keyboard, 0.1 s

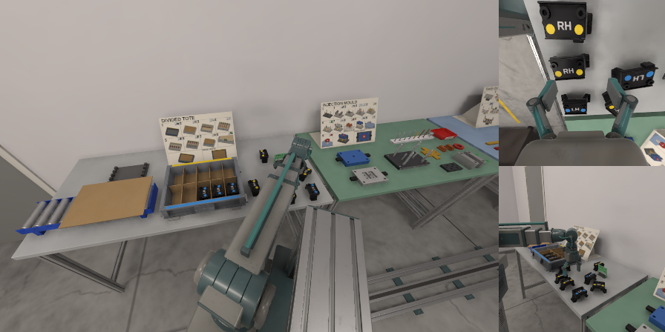R 214 704 602, -1 100 0, -15 0 99, 84. Base. Camera 799, 0 70 71, 100 0 0

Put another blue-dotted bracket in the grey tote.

> d24 f1 s1
